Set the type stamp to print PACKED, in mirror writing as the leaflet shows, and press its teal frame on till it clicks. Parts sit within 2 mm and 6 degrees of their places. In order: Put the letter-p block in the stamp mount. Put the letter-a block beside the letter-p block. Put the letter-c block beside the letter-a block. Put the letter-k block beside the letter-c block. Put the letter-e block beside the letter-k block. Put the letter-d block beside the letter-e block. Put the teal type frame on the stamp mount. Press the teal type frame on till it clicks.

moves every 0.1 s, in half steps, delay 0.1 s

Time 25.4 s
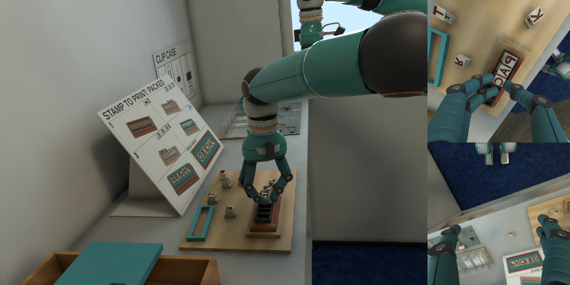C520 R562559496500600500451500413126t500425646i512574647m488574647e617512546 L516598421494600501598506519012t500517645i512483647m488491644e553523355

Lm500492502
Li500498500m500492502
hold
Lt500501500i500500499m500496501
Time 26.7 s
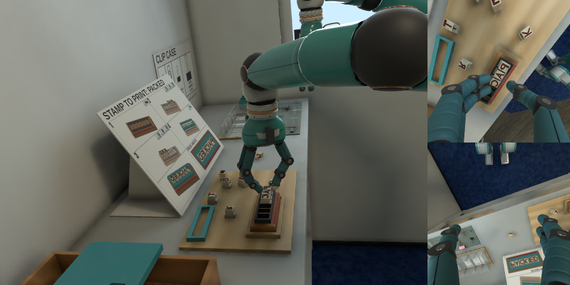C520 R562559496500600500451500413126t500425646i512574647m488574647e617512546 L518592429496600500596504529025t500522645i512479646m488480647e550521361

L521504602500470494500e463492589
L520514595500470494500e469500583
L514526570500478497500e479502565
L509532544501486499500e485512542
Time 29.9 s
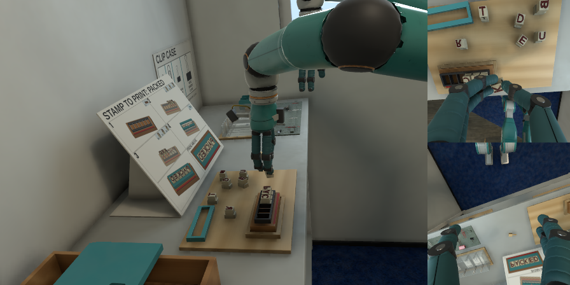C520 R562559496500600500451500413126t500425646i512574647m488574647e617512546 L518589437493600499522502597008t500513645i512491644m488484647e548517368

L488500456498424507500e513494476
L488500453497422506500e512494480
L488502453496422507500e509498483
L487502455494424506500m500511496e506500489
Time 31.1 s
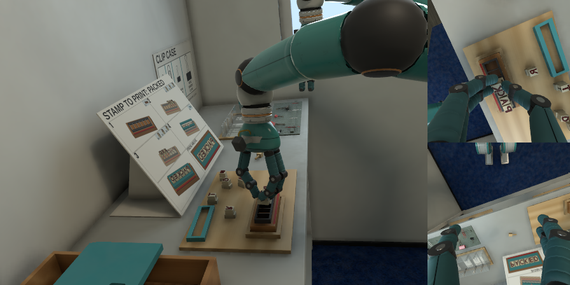C520 R562559496500600500451500413126t500425646i512574647m488574647e617512546 L513594417493598484421504561008t500513645i512491644m488485647e550518362

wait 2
L501502501
L500506503499498496500
L500506503
L503504503499498496500
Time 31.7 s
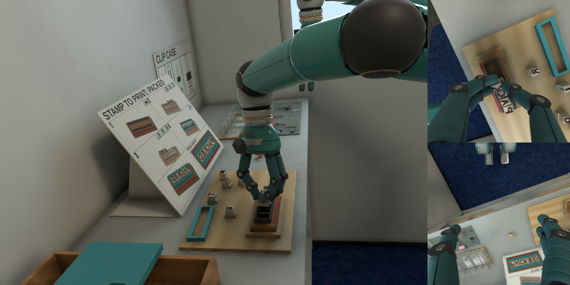C520 R562559496500600500451500413126t500425646i512574647m488574647e617512546 L513595418494598484421505561008t500513645i512491644m488485647e550518363

L504502501497498494500
L500502503499498490500
L499504501506500486500
L496506496516500488500
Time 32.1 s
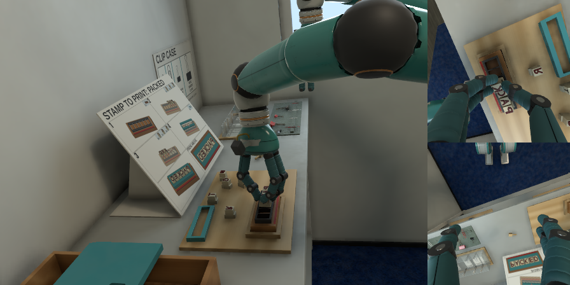C520 R562559496500600500451500413126t500425646i512574647m488574647e617512546 L513596418499598482420510559008t500513645i512491644m488485647e549519365

L494508491520500492500
L494508491517500495500
L496506496513500496500
L499506499
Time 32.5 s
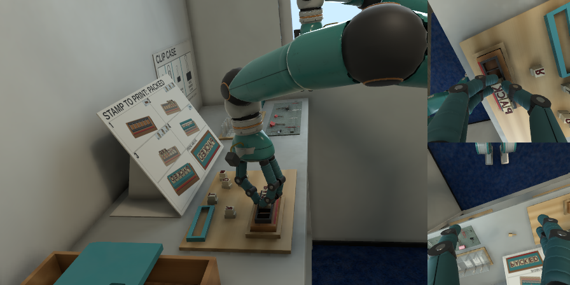C520 R562559496500600500451500413126t500425646i512574647m488574647e617512546 L513597417507600496421508561008t500513645i512491644m488485647e550521360

Lt500497499m500507498
L500502500t500499500m500501500
Lt500501500i500499500m500499500
Lt500503500i500497500m500497500
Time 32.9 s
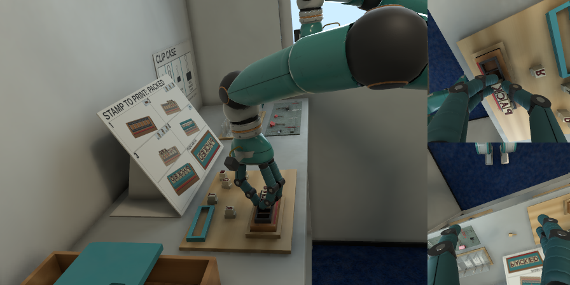C520 R562559496500600500451500413126t500425646i512574647m488574647e617512546 L513598417507600497421508561009t500513645i512491644m488484647e550521360

Lt500504499i500495500m500497499
Lt500507500i500493501m500495499
Li500493501m500497499
Li500494502
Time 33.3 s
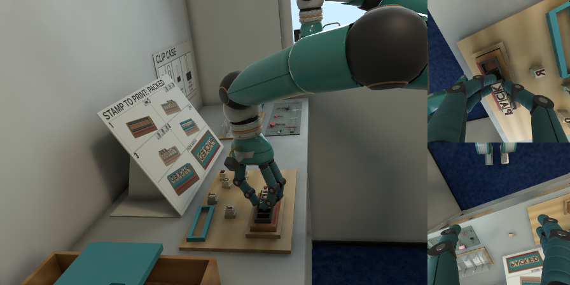C520 R562559496500600500451500413126t500425646i512574647m488574647e617512546 L513598417507600497421508561019t500518645i512486645m488480647e550521360

Li500495502
hold
Lm500501500
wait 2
L500478500
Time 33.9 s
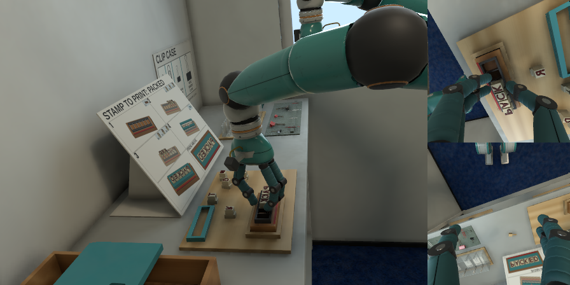C520 R562559496500600500451500413126t500425646i512574647m488574647e617512546 L513598417507600497421508561024t500521645i512480647m488480646e550521360

L500458503
L497466520501498501500
L492486541500496503500
L486496572500494503500
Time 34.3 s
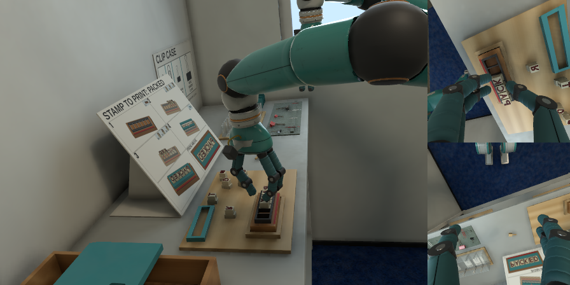C520 R562559496500600500451500413126t500425646i512574647m488574647e617512546 L512592419507600498421507560024t500521645i512480647m488480646e551520360

L483498594501492504500e469490577
L483500606503492506500e470490587
L481502607503492506500e474494592
L483508600501492504500e479502590
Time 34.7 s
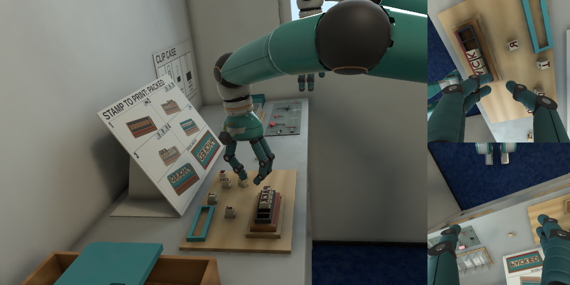C520 R562559496500600500451500413126t500425646i512574647m488574647e617512546 L509591441503600499417503556024t500521645i512480647m488480646e543518381

L484516593500492506500e483510586
L488526571501494504500
L494532542501498504500
L495522518
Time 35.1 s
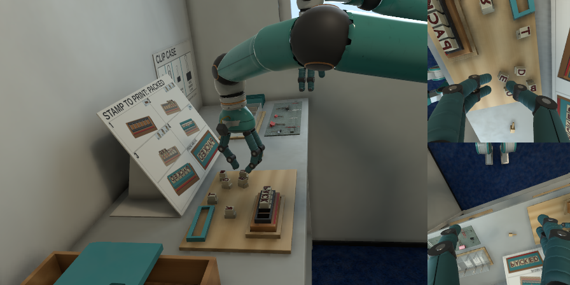C520 R562559497500600500451500413126t500425646i512574647m488574647e617512546 L506595457501600499414501552024t500521645i512480647m488480646e541520394

L499506504501500501500
hold
hold
L500514500
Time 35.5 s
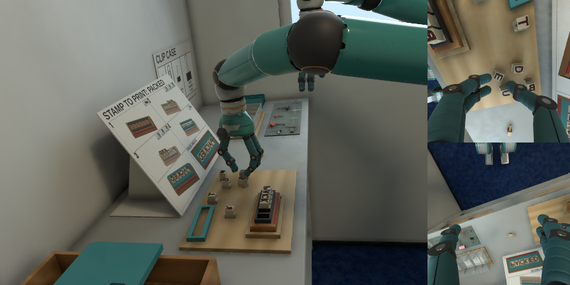C520 R562559496500600500451500413126t500425646i512574647m488574647e617512546 L505597460500600499414500552024t500521645i512480647m488480646e540522396

L500528500500498500500
L500530500
L500522500t500497500i500505500m500504500
Lt500496500
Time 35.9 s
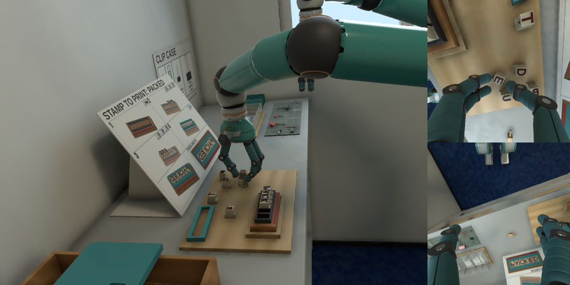C520 R562559496500600500451500413126t500425646i512574647m488574647e617512546 L505602460500600499414500551024t500521645i512480647m488480646e540524396

Li500505500m500505500
L500500500t500496500i500506500m500505500
Lt500496500m500505500
Lt500496500
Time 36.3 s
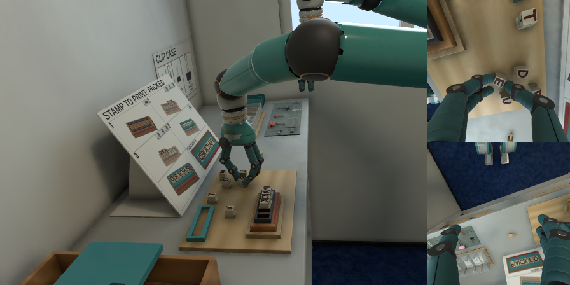C520 R562559496500600500451500413126t500425646i512574647m488574647e617512546 L505603460500600499414500551015t500517645i512485647m488485646e539524396

Lt500498499i500503498m500501499
Lt500495498i500505498m500502499
L500496500t500493497i500507497m500504498
L500468500
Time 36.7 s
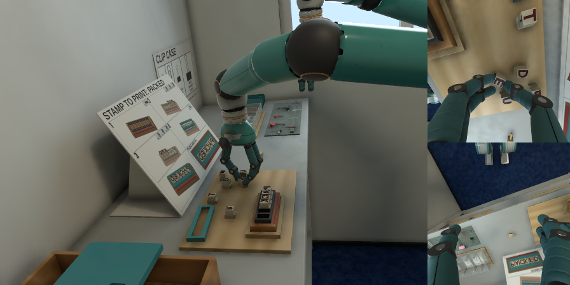C520 R562559496500600500451500413126t500425646i512574647m488574647e617512546 L505603460500600499414500551011t500515645i512486647m488488646e539524396

L501438499500504500500t500493497i500509497m500504499
L502438490501516499500
L503456477501532499500
L505472462501556496500t500494498
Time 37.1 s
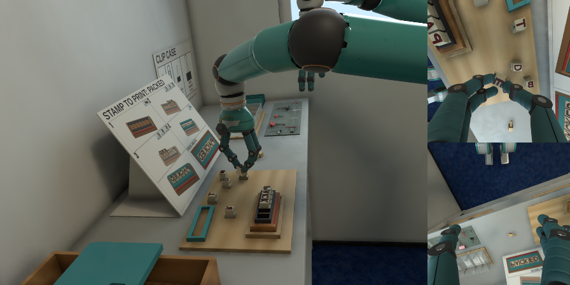C520 R562559496500600500451500413126t500425646i512574647m488574647e617512546 L506592458500600500418500558008t500514644i512486647m488492644e541520392

L508480451503574494500
L509492444503582494500e508498451
L509496444500584494500
L509498444500584494500
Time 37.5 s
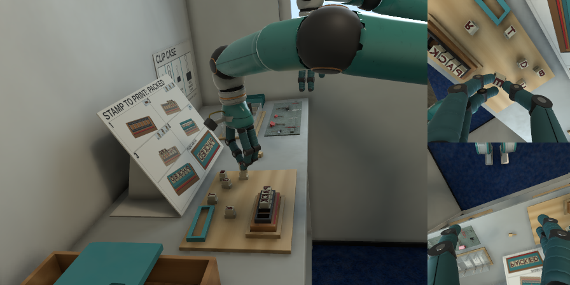C520 R562559496500600500451500413126t500425646i512574647m488574647e617512546 L507589447504600500461501592008t500514645i512486647m488493644e543520382

L508500445500584494500
L509502444497584494500
L511502445497582494500
L509500446496584496500e510498470
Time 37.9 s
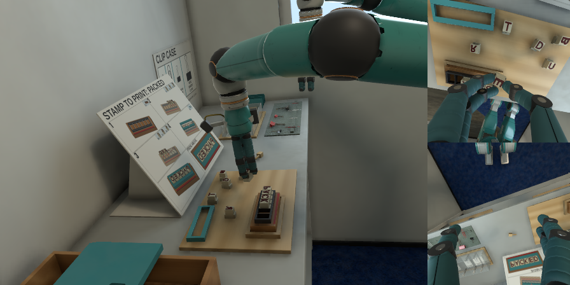C520 R562559496500600500451500413126t500425646i512574647m488574647e617512546 L510589435507600495523503597008t500514645i512486647m488493644e544522373

L509500446496584496500e512498469
L511500445496584496500i500510496e513502465
L511502445493582496500e518500461
L511502448494582497500e518500464
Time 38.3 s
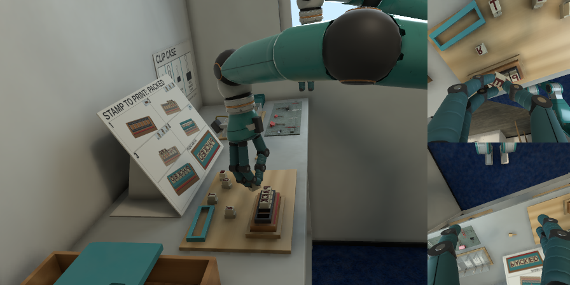C520 R562559496500600499451500413126t500425646i512574647m488574647e617512546 L511589424506599489570504571008t500514645i512486647m488493644e547521367

L509502452494576497500e519500462
L508508462496556499500
L505512476497536500500
L503520489
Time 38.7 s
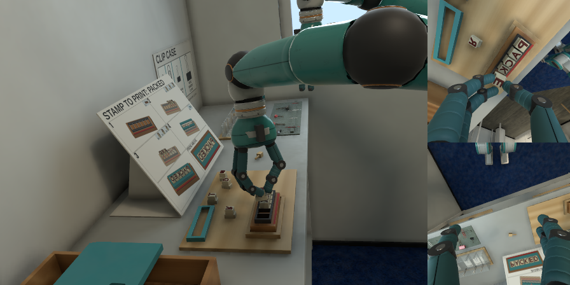C520 R562559496500600499451500413126t500425646i512574647m488574647e617511546 L513590414500599483597504525008t500514645i512486647m488493644e550521359

L500524497500504500500
L500518500
hold
hold
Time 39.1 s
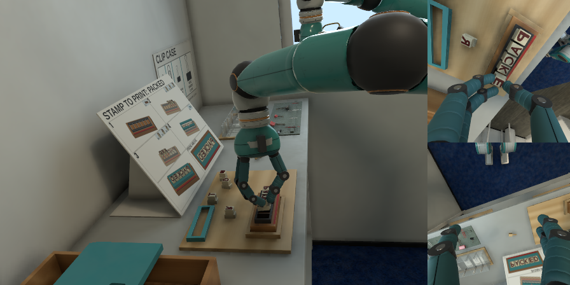C520 R562559496500600500451500413126t500425646i512574647m488574647e617512546 L513594413499598483598504518008t500514645i512486647m488493644e551523358

hold
L499502501
L500506503501498499500
L499508504
L496504504
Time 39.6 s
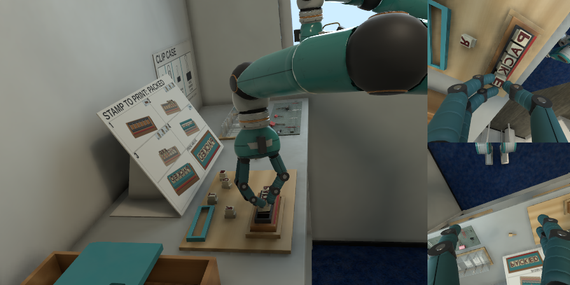C520 R562559496500600500451500413126t500425646i512574647m488574647e617512546 L514595413500599483598504519008t500514645i512486647m488493644e550523359

L497502503503500506500
L501502504505500511500
L503502500510500510500
L501504496520500503500
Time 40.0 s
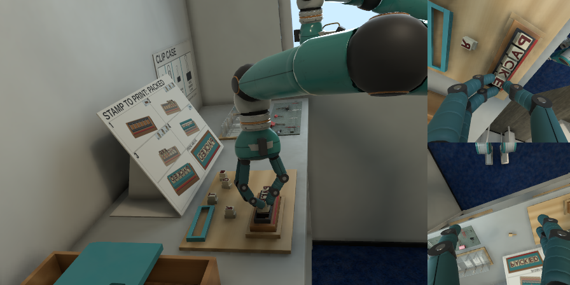C520 R562559496500600500451500413126t500425646i512574647m488574647e617512546 L513596414496599485598507519008t500514645i512486647m488493644e551523358

L500508492524500499500
L500510492518500499500
L502508493513500499500
L501506496
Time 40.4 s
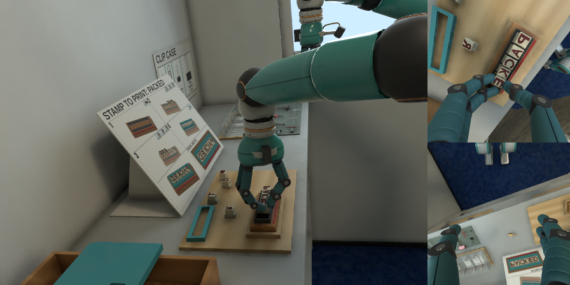C520 R562559496500600500451500413126t500425646i512574647m488574647e617512546 L513597413495600499598505520008t500514645i512486647m488493644e556524351

Lt500497499i500506498
L500502500t500499500i500501500
Lt500501500i500499500m500499500
Lt500503500i500497500m500497500
